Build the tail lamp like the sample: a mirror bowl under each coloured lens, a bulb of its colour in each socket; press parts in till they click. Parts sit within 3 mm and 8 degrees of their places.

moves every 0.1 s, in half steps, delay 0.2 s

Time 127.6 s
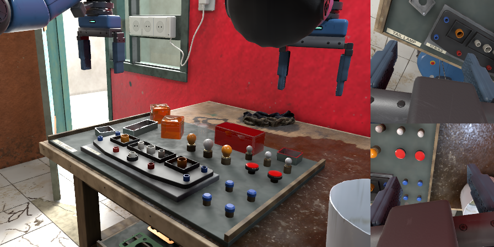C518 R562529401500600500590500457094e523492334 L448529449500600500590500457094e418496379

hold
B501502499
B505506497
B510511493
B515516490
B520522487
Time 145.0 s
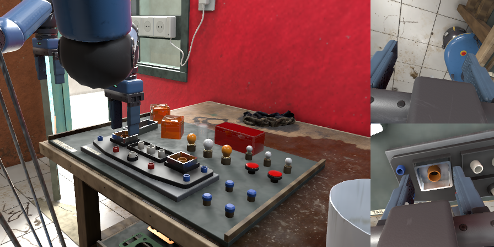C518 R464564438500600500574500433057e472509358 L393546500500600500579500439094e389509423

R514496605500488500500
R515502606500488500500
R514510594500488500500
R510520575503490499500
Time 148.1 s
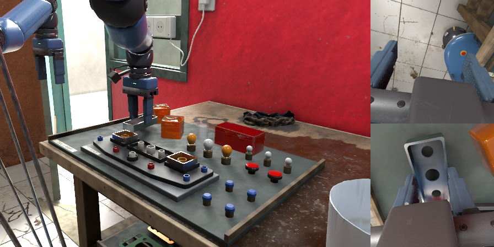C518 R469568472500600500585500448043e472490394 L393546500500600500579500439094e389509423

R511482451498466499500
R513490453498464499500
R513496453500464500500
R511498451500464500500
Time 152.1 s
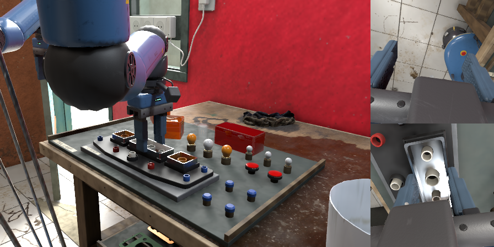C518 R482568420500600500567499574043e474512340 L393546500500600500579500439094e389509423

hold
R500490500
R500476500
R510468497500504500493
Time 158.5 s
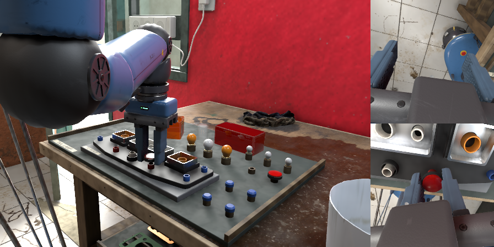C518 R485568399500600500592500462028e471511320 L393546500500600500579500439094e389509423

R500518500
R500518500
R500524500
R500528500
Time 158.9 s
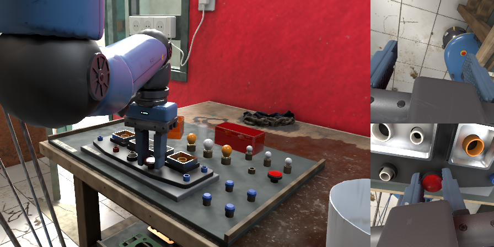C518 R485570399500600500592500462028e471511320 L393546500500600500579500439094e389509423

R500530500
hold
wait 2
R501522498
R501512498498500499510
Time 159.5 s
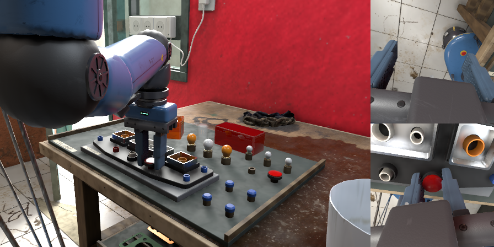C518 R485570399500600501592500462028e471511321 L393546500500600500579500439094e389509423

R500508500498500499505
R500504500500500500509
R500502500
R500496500500500500506
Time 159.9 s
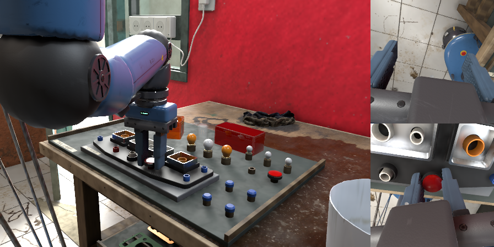C518 R485570399500600500592500462032e471511320 L393546500500600500579500439094e389509423

R500482500
R500468500
R502456501
R509452499500502500500
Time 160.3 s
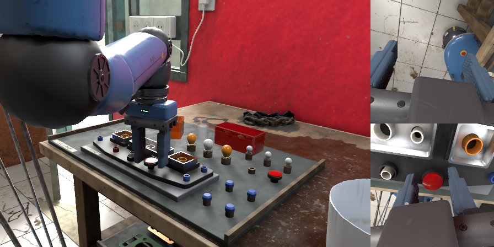C518 R485568399500600500592500462044e471511320 L393546500500600500579500439094e389509424

R537468500500506500500
R567488499498510499500
R591498498498514499500
R607500498500516500500
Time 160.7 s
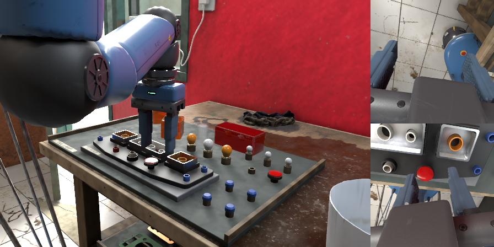C518 R488560399500600501592501460044e471511322 L393546500500600500579500439094e389509423

R613500498501518498500
R613502498499518497500
R612504500499518497500
R612504500501516498500
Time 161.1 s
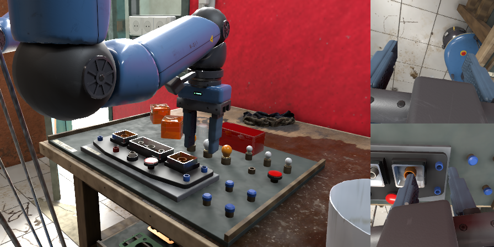C518 R513560399500600500585501448044e471512330 L393546500500600500579500439094e389509423

R610510499500516500500
R604516499498516499500
R587524499499514497500
R565532498501510498500
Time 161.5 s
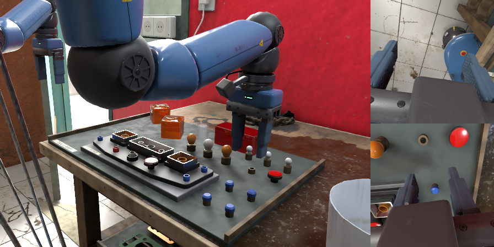C518 R535561399499600500579501439044e480512341 L393546500500600500579500439094e389509423

R535530499501506498500
R513524501
R502514501
hold
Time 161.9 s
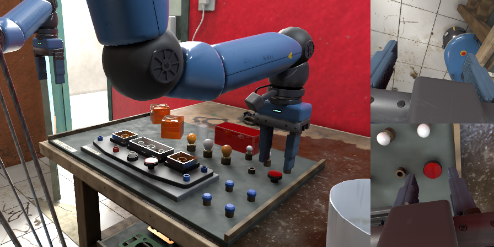C518 R549568398500600500574500432044e488510347 L393546500500600500579500439094e389509423

hold
R500514500
R500528500
R500528500
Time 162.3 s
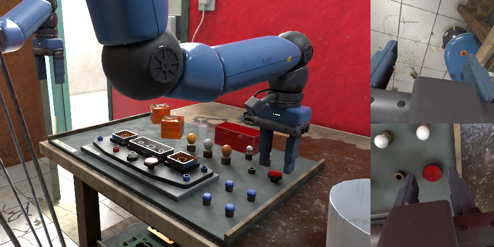C518 R550569399500600500574500432044e488510347 L393546500500600500579500439094e389509423

R498522499
R498512499
hold
hold
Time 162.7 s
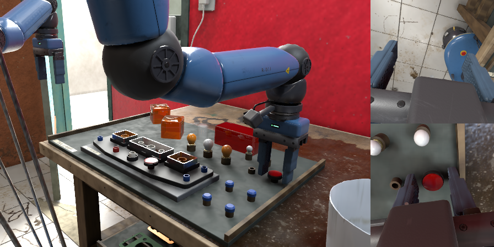C518 R549575398500600500574500432044e488510347 L393546500500600500579500439094e389509423

R500500500500500500460
R500500500500500500460
R500500500500500500460
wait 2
R500498500500500500470
hold
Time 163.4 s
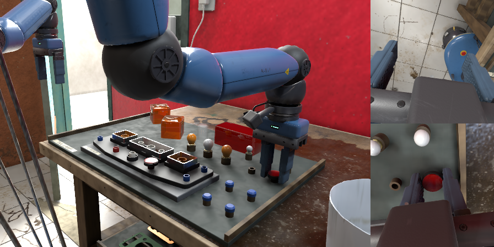C518 R549575398500600500574500432030e488510347 L393546500500600500579500439094e389509423

hold
R500494500
R500480500
R493462501
R476448505
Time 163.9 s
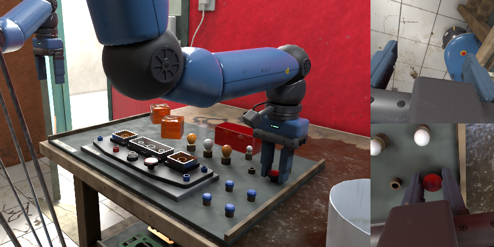C518 R549575399500600500574500432028e488510347 L393546500500600500579500439094e389509423

R451450510
R422468518
R407484523
R400494524
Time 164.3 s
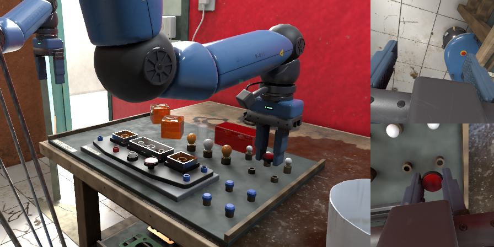C518 R544565400500600500574500432028e485511345 L393546500500600500579500439094e389509423

R400500524
R400502524
R399502526
R399500526
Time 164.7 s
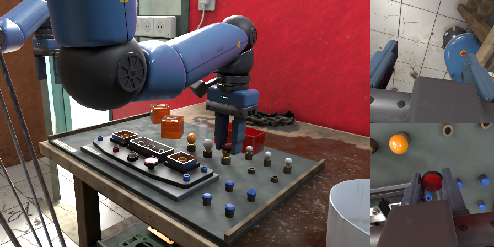C518 R522563405501600500574499432028e477512340 L393546500500600500579500439094e389509423

R400500524
R398502523
R397502525
R399500526
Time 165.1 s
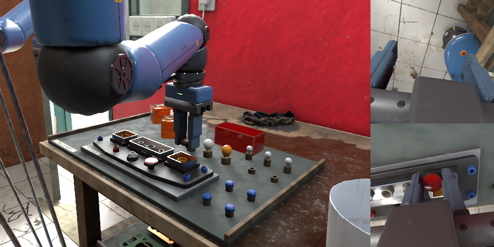C518 R500563410501600500574499432028e474512335 L393546500500600500579500439094e389509423

R401500525
R403500525
R413504523
R428508518
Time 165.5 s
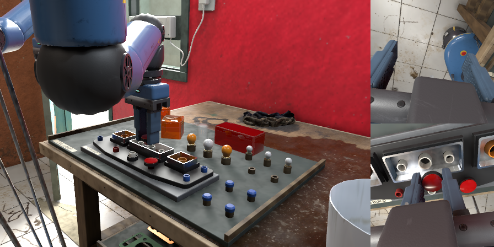C518 R481563415501600500574499432028e474512336 L393546500500600500579500439094e389509423

R452514513
R475516507
R492514503
hold
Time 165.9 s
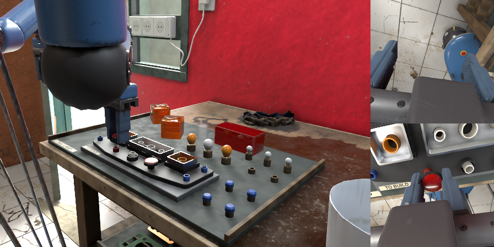C518 R463564420501600500574499432028e473512341 L393546500500600500579500439094e389509423

hold
hold
R501504498
R499508497
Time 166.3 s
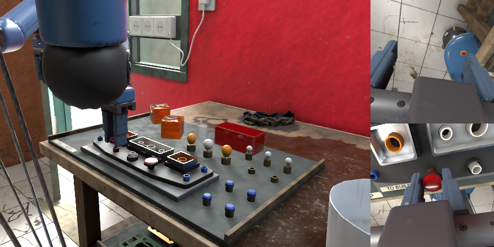C518 R462566420500600500574500432028e473512341 L393546500500600500579500439094e389509423

R500512500
R500514500
R500514500
R500516500
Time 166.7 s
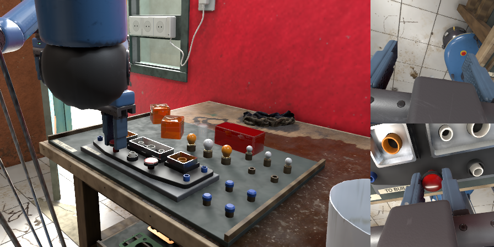C518 R462568420500600500574500432028e473512341 L393546500500600500579500439094e389509423

R500518500
R500524500
R501528498
R501532498
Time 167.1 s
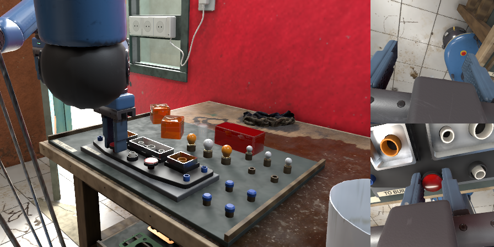C518 R462570420500600500574500432028e473512341 L393546500500600500579500439094e389509423

R501532498
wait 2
R501522498
R501512498497500501510
R501508498499500502505
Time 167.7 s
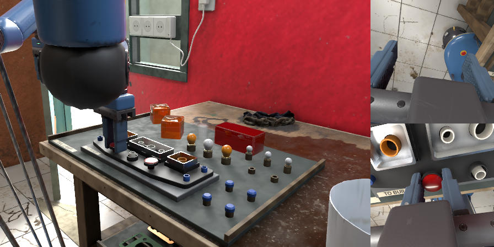C518 R462570420500600501574500432028e473512341 L393546500500600500579500439094e389509423

R501504498500500500509
R500502500
R499494502
R498484499
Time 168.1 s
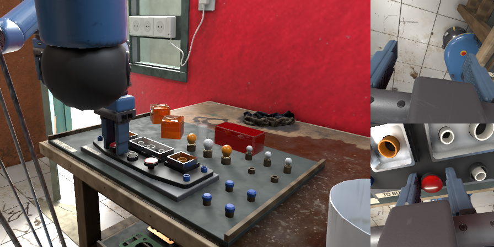C518 R462571420500600500574500432038e473512340 L393546500500600500579500439094e389509423

R500472500
R500458500
R503452497500500500494
R520466482500498500500
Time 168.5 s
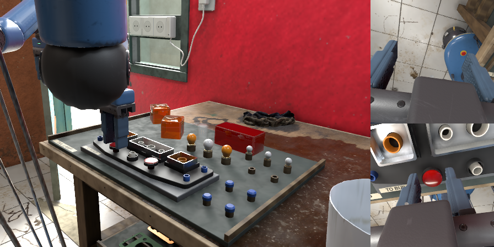C518 R462566420500600500574500432037e473512341 L393546500500600500579500439094e389509423

R541486463500496500500
R559496446500494500500
R571500436500492500500
R575500431498492499500
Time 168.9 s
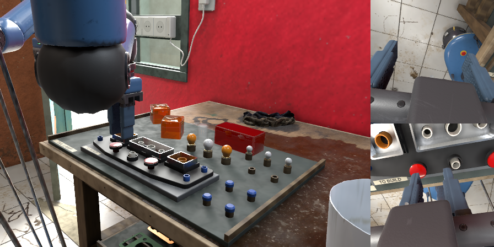C518 R468560414500600500575500434031e474512337 L393546500500600500579500439094e389509423

R575500431498494499500
R575500431501494498500
R576502434501492498500
R577504432499492497500
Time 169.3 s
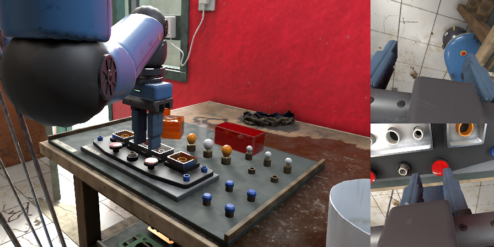C518 R484560399499600500579501438031e472511323 L393546500500600500579500439094e389509423

R577506432499492497500
R574512435498492499500
R568520439498494499500
R556528452499496497500
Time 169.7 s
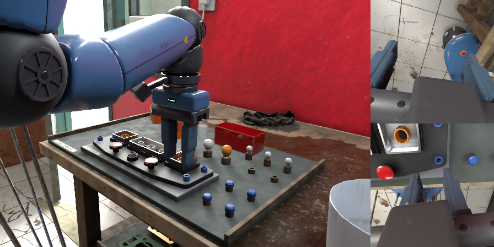C518 R501561385499600500582501443031e464509315 L393546500500600500579500439094e389509423

R540534465499496497500
R523530481
R507522492
R503510499
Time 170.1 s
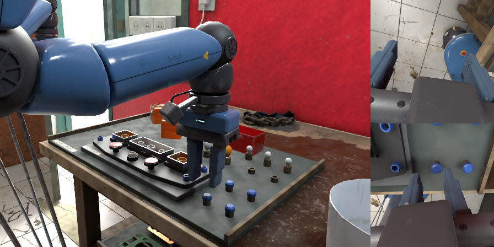C518 R512567375500600500584500446031e457509317 L393546500500600500579500439094e389509423

hold
R500500500
hold
hold
hold
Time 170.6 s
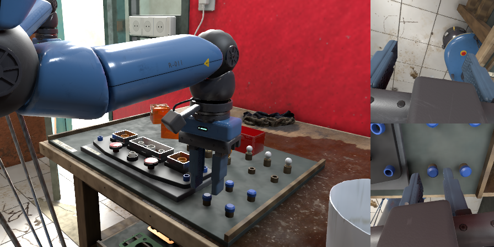C518 R512569375500600500584500446031e457509317 L393546500500600500579500439094e389509423

R502514501
R502528501
R502528501
R502522501
R500512500
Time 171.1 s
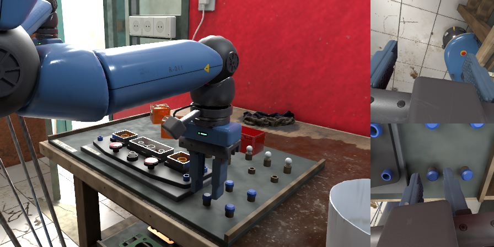C518 R512572375500600500584500446031e457509318 L393546500500600500579500439094e389509423

hold
hold
R501500498500500500469
hold
R500500500
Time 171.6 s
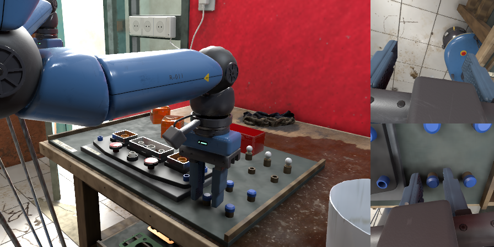C518 R512575375500600500584500446031e457509318 L393546500500600500579500439094e389509423

hold
hold
hold
R500498500
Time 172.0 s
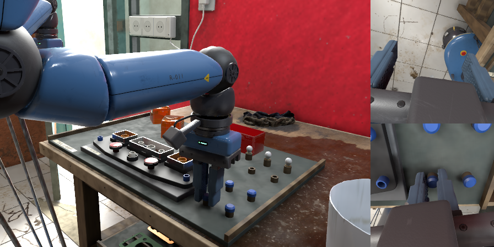C518 R513575375500600500584500446017e457509318 L393546500500600500579500439094e389509423

R500488500
R500474500
R497458503500498500500
R491448511500494500500
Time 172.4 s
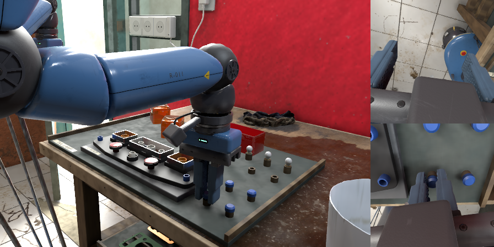C518 R513573375500600500584500446015e457509318 L393546500500600500579500439094e389509423

R477458530500488500500
R464478546500482500500
R461496547499480502500
R468508541501482503500
